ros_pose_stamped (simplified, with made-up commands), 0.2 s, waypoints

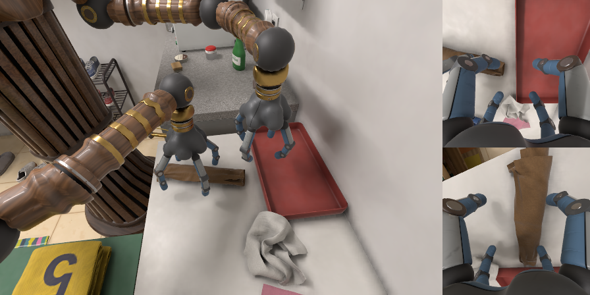R 582 -117 876, 2 -14 -99, 59 80 -10, 165, tips 0 -92 179, 92 0 179, 0 92 179, -92 0 179. L 781 -8 959, 0 0 -100, 34 94 0, 100, tips 0 60 179, 59 0 179, 0 -59 179, -60 0 179. Base. Camera 834 -444 1419, -26 62 -74, 94 33 -5
right_pose: {position: {x: 0.5821, y: -0.1174, z: 0.8756}, orientation: {x: 0.309, y: 0.948, z: -0.064, w: 0.033}}
right_gripper: {position: 0.1648}
right_thumb: {thumb_x: 0.0000, thumb_y: -0.0921, thumb_z: 0.1792}
right_index: {index_x: 0.0920, index_y: -0.0004, index_z: 0.1787}
right_middle: {middle_x: 0.0002, middle_y: 0.0924, middle_z: 0.1785}
right_ring: {ring_x: -0.0918, ring_y: 0.0002, ring_z: 0.1792}
left_pose: {position: {x: 0.7814, y: -0.0080, z: 0.9595}, orientation: {x: -0.174, y: -0.985, z: -0.001, w: 0.002}}
left_gripper: {position: 0.0997}
left_thumb: {thumb_x: 0.0000, thumb_y: 0.0598, thumb_z: 0.1789}
left_index: {index_x: 0.0593, index_y: 0.0002, index_z: 0.1791}
left_middle: {middle_x: -0.0002, middle_y: -0.0595, middle_z: 0.1790}
left_ring: {ring_x: -0.0598, ring_y: 0.0002, ring_z: 0.1788}
base: {forward: 0.0000, left: 0.0000, turn_left: 0.000}

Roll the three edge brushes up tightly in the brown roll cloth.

right_pose: {position: {x: 0.5839, y: -0.1291, z: 0.8758}, orientation: {x: 0.309, y: 0.948, z: -0.064, w: 0.033}}
right_gripper: {position: 0.1646}
right_thumb: {thumb_x: 0.0000, thumb_y: -0.0922, thumb_z: 0.1792}
right_index: {index_x: 0.0920, index_y: -0.0005, index_z: 0.1787}
right_middle: {middle_x: 0.0002, middle_y: 0.0920, middle_z: 0.1786}
right_ring: {ring_x: -0.0922, ring_y: 0.0002, ring_z: 0.1791}
left_pose: {position: {x: 0.7813, y: -0.0081, z: 0.9591}, orientation: {x: -0.174, y: -0.985, z: -0.002, w: 0.002}}
left_gripper: {position: 0.0996}
left_thumb: {thumb_x: 0.0000, thumb_y: 0.0599, thumb_z: 0.1789}
left_index: {index_x: 0.0589, index_y: 0.0002, index_z: 0.1789}
left_middle: {middle_x: -0.0002, middle_y: -0.0596, middle_z: 0.1789}
left_ring: {ring_x: -0.0599, ring_y: 0.0002, ring_z: 0.1787}
